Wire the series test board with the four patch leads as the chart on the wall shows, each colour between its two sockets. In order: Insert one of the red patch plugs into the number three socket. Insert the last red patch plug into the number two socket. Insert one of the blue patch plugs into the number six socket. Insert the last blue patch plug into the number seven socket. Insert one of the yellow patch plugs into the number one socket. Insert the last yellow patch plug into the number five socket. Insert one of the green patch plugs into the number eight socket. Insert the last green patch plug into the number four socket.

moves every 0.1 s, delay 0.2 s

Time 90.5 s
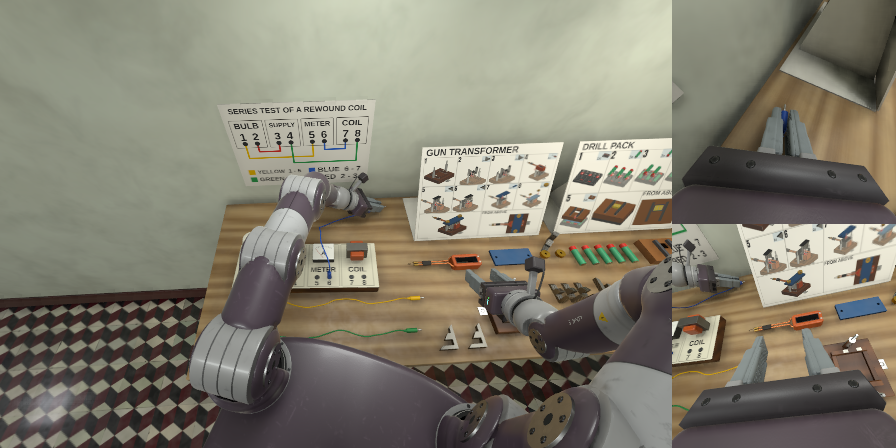C553 R590650331496560580600501505050e580549271 L541688418578555529535500406011e484608352

L500477499
L500482499
L500490499
L500496500
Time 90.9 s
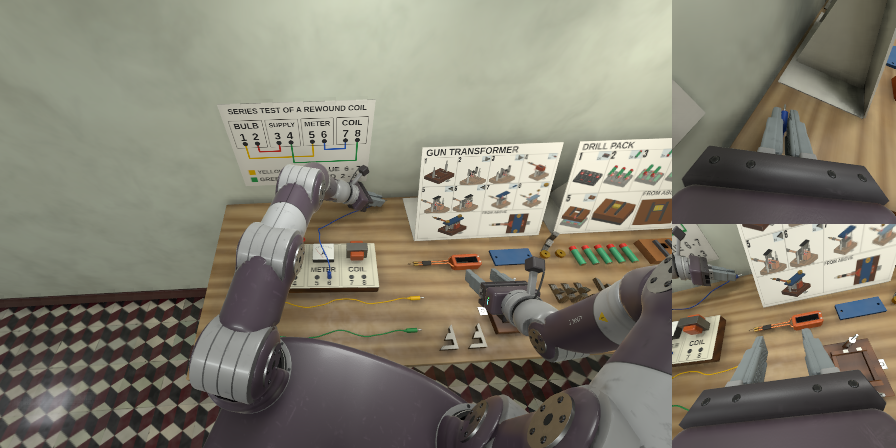C553 R590650331496560580600501505050e580549271 L541680418578555530536500407011e484600352

hold
hold
L498488496506501504500
L496477493512503509500
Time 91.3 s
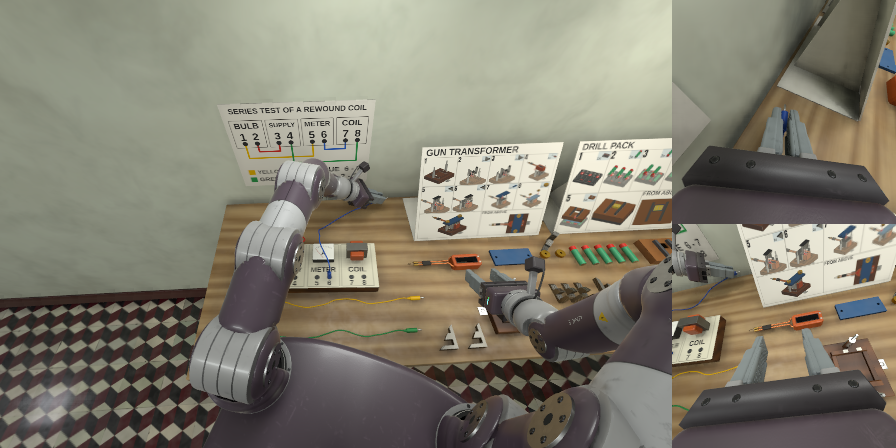C553 R590650331496560580600501505050e580549271 L541677418578555529535500406011e484598351

L495471489515505513500
L494468486517506516500
L493469483518507518500
L492473480516509519500
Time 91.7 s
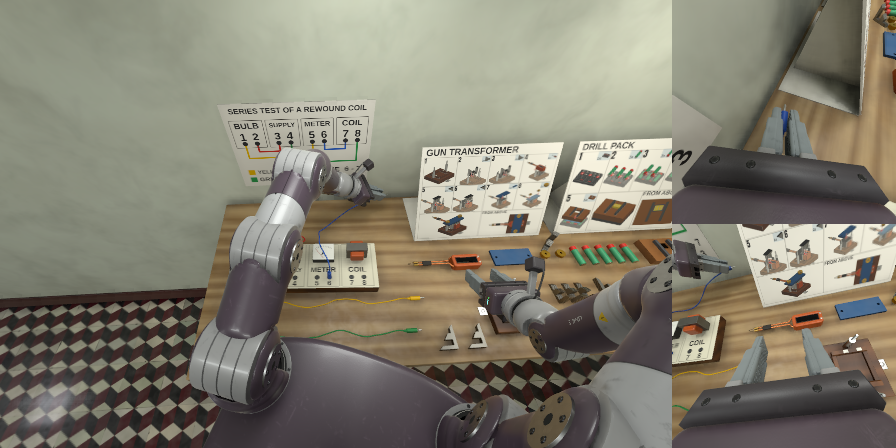C553 R590650331496560580600501505050e580549271 L539670415572559535531518407011e485586348

L490477477515509519500
L490480474514510520500
L489483471513510520500
L488486469512511520500
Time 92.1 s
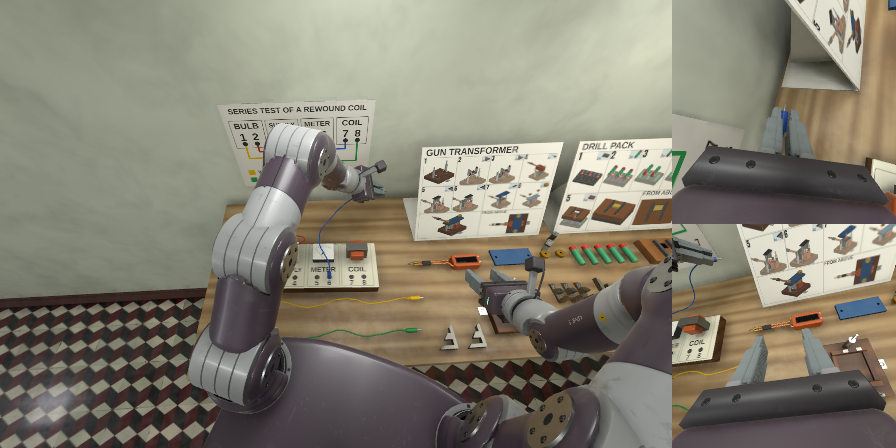C553 R590650332495560580600501505050e580549272 L536658408559567544511548413011e487568337

L487490467511512521500
L487493465510512521500
L486495462509513521500
L485498459509514521500
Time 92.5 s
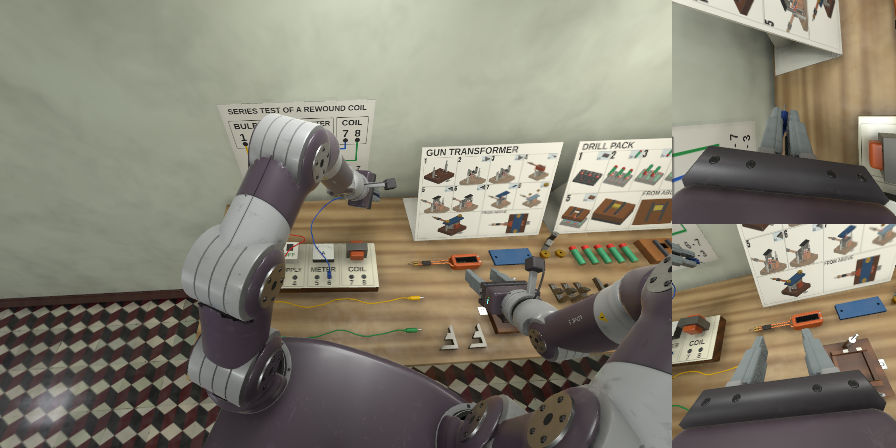C553 R590650332495560580600501505050e580549272 L532652397547573549485562423011e487557324

L484501458508514521500
L484503458507514521500
L487505463505513519500
L489506470504511516500e497497482
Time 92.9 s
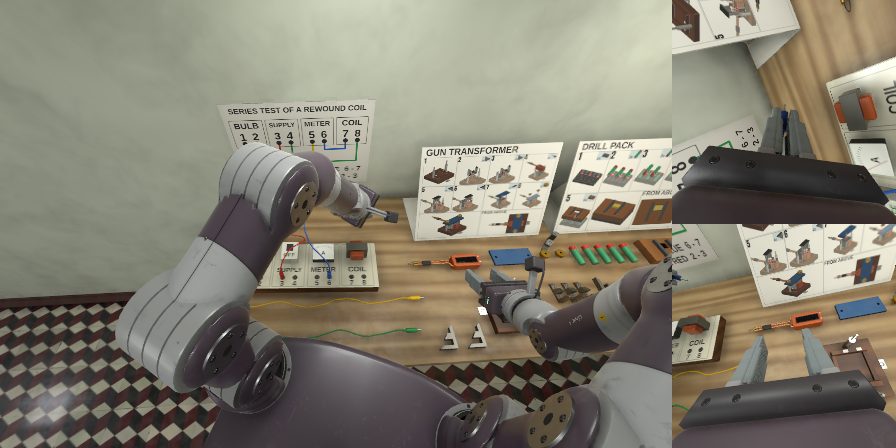C553 R590650332495560580600501505050e580549272 L525650378531579553448561441011e483555305

L489507473504511515500
L488511470504513517500
L488514468504514519500
L488518469504515520500
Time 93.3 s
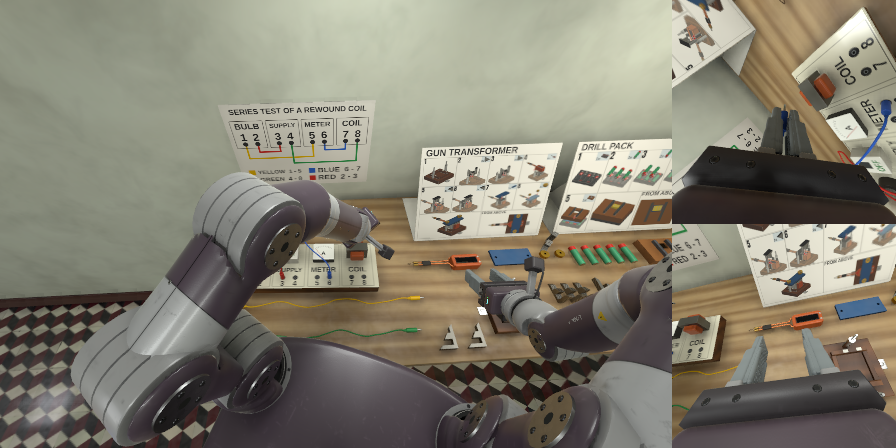C553 R590651332495560580600501505050e580549272 L520653364520581555424548457011e481555294

L488523472503516521500
L489531476502516521500
L491534481501515520500
L494529488500511514500
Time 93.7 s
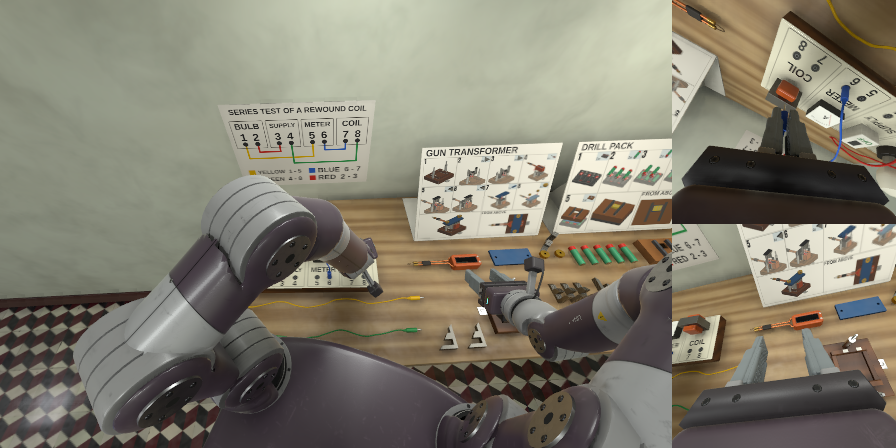C553 R590650332496560580600501505050e580549273 L515661351508582557405524479011e485555293

L497521493500507509500
L498510496500504505500
hold
hold
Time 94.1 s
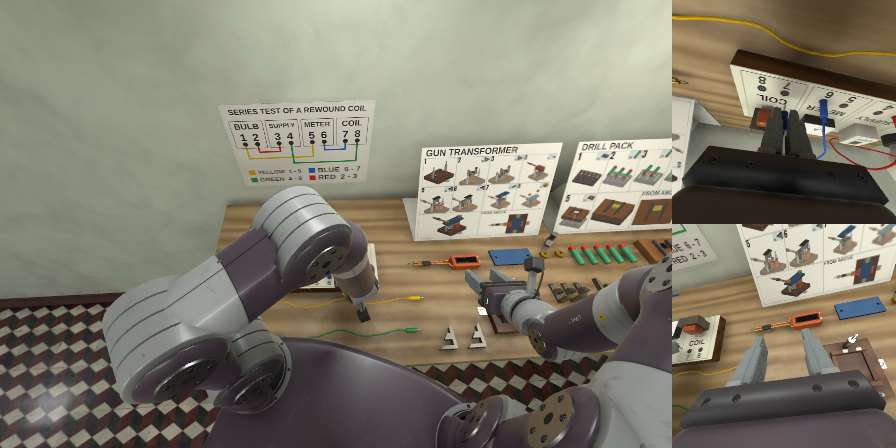C553 R590651332496560580600501505050e580549272 L513674345498582557400501496011e493562296

hold
hold
hold
hold
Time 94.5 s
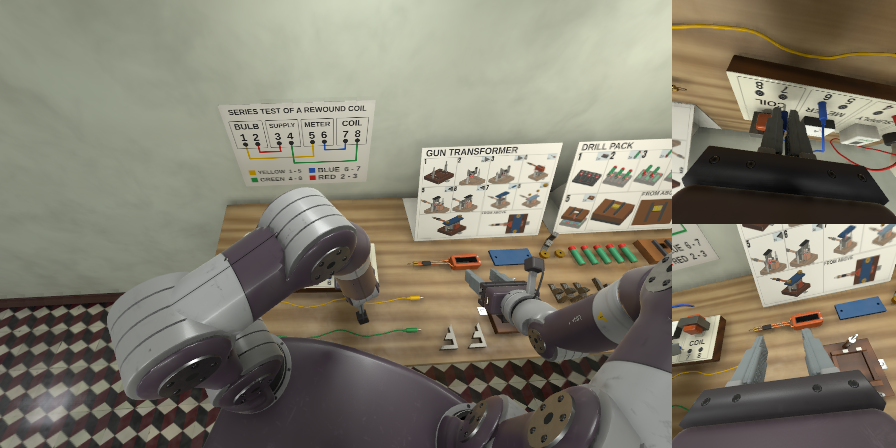C553 R590651332496560580600501505050e580549272 L513675345498582557400500497011e494563296

L499500500
hold
hold
hold
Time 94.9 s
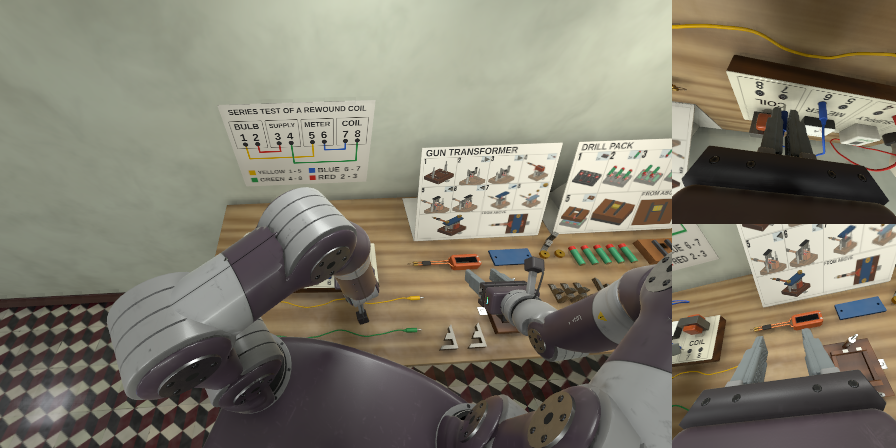C553 R590651332496560580600501505050e580549272 L513675345498582557400500497011e494563296

hold
hold
hold
hold
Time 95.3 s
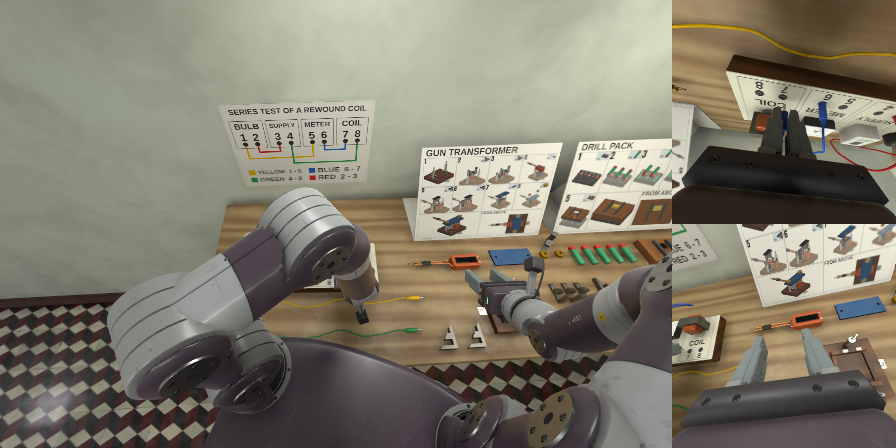C553 R590651332496560580600501505050e580549272 L513675345498582557400500497011e494563296

hold
L501501499
L502503499
L503504499
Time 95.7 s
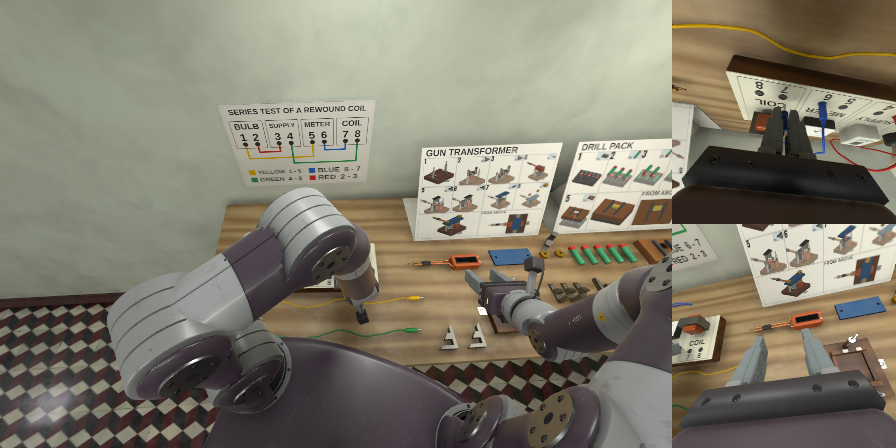C553 R590651332496560580600501505050e580549272 L513675345498582557400500497011e494563296

L502503500e504502502
L500502500e504500503
L499502499e502500502
L499502499e501501501
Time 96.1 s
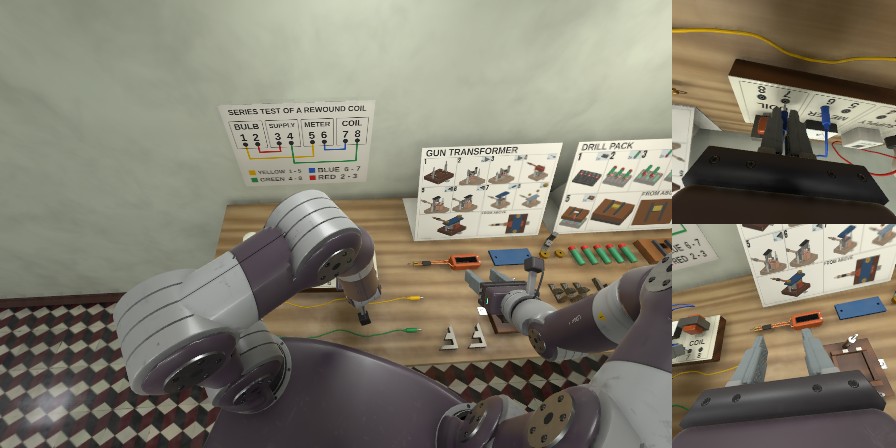C553 R590651332496560580600501505050e580549272 L514677345498582557400500497011e496564297

L499502499e500502500
L499502500e500502500
L500502500e501502501
L500503500e502503502
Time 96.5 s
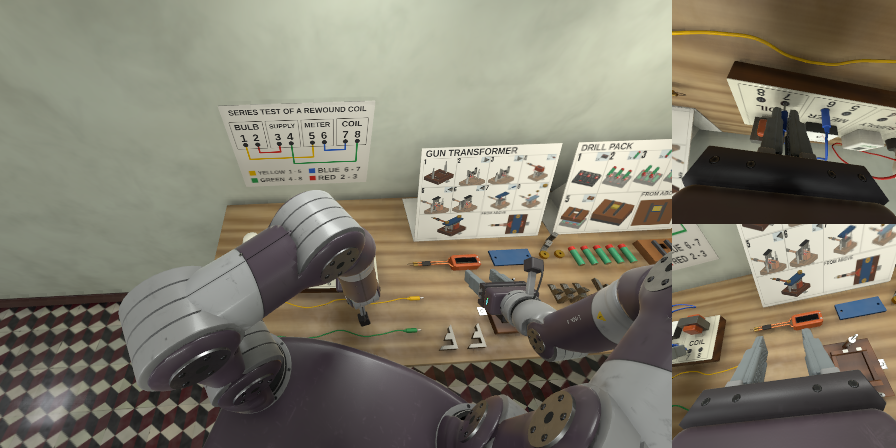C553 R590651332496560580600501505050e580549273 L514678345498582557400500497011e497565298

L499504499e502504502
L499505499
L499507500
L499507500
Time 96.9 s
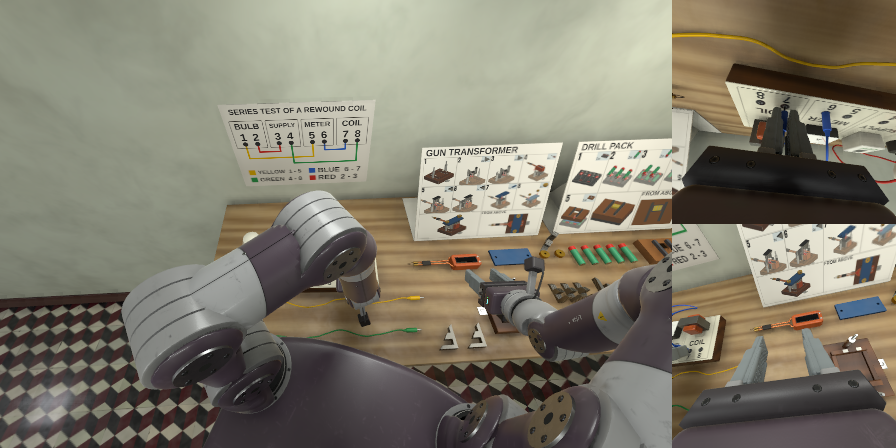C553 R590650332496560580600501505050e580549272 L514679345498582557400500497011e497566298

L499507500
L499508500
hold
hold
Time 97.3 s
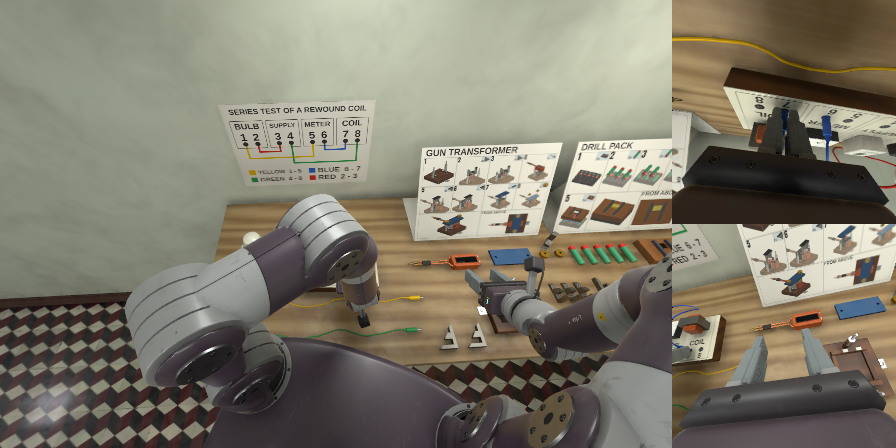C553 R590650332496560580600501505050e580549273 L514680345498582558400500497011e498568299

L499502500498500500514
L499498499498500500511
L500484492499499499500
L499469483500498497500
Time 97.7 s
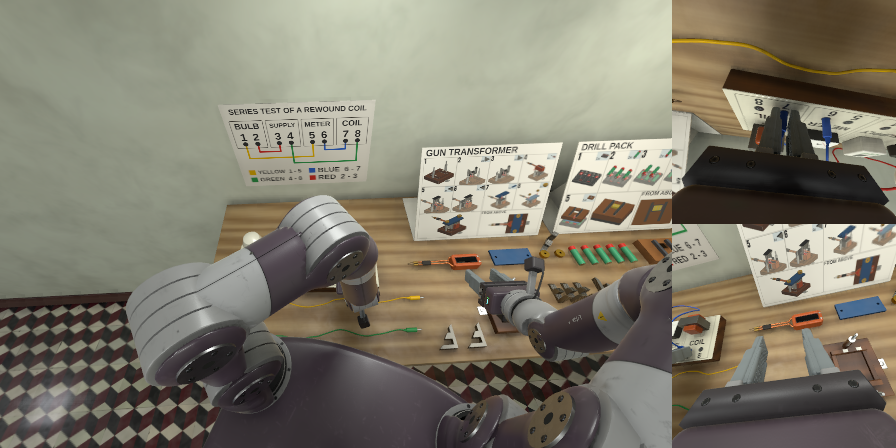C553 R590650332496560580600501505050e580549273 L514681345498582558400500497013e498568299

L497458482500491493504
L494452485499484488508
L493454491499481486500
R497499500500499500504 L492460497499479485505
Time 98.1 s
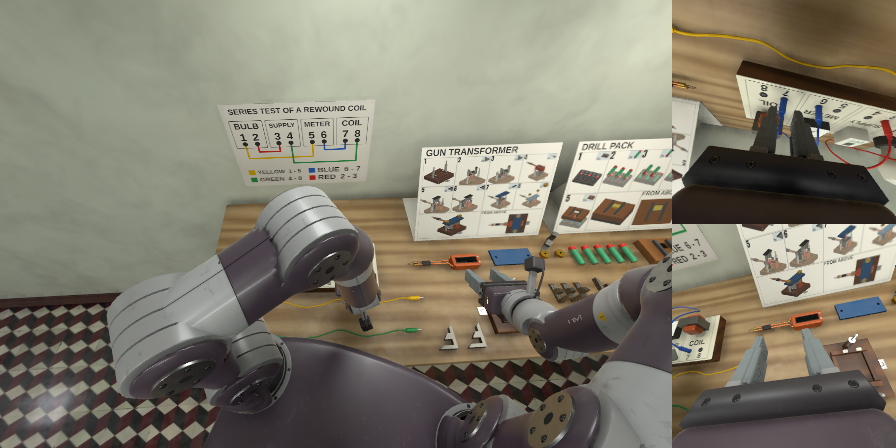C553 R590650332495560580600501505050e580549272 L513669339499582557401505490026e493557293

R484499503500494500500 L492465501499478484500
R469499506501488500504 L493468502499478484504
R456499509502486500500 L492470504499478485500
R448499511501486500500 L490471506499478485504
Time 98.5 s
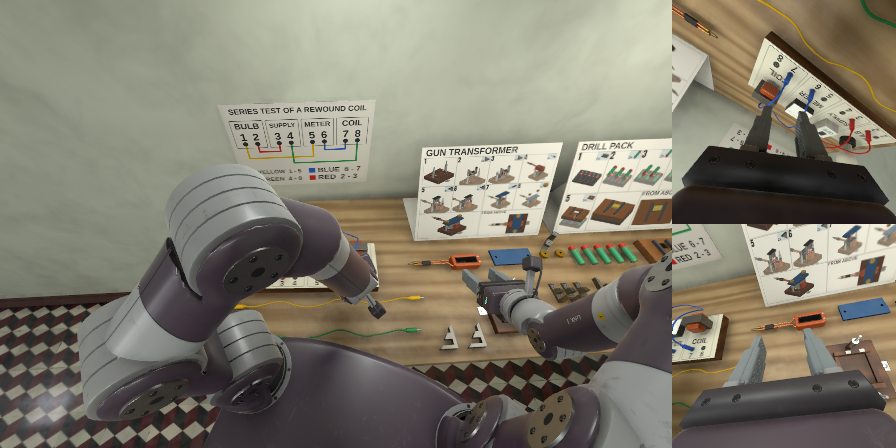C553 R587650333492560579600501509054e579549273 L511651337502583555412528462035e480544285

R445499511501486500500 L487474507499479484500
R444499510501487500500 L485476509500479484503
R445499510501488500500 L483479510500478485500
R446499510501489500505 L480481511500478484500e488490489
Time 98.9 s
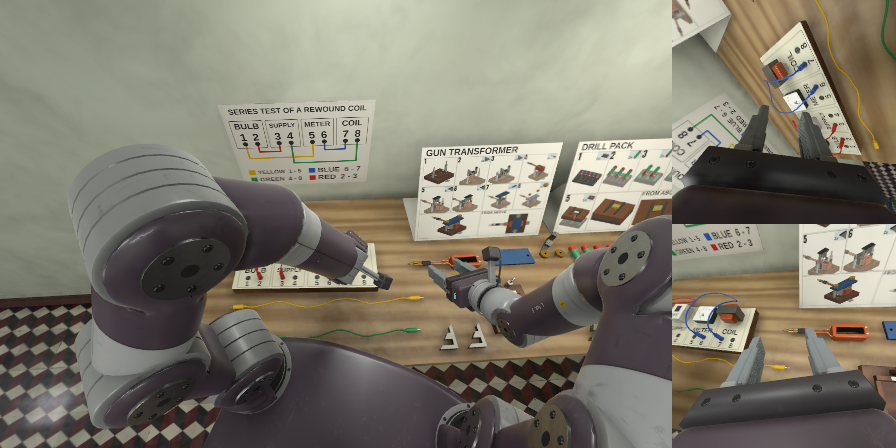C553 R565650337476559577596501529058e572549277 L506638339505583555438546436043e472536280

R446500510500490501500 L477483513500479484500
R445500511500490501500 L474485515500479484503
R446500511501490501497 L472488516500480484500
R447499511501491501500 L470490517501480484500
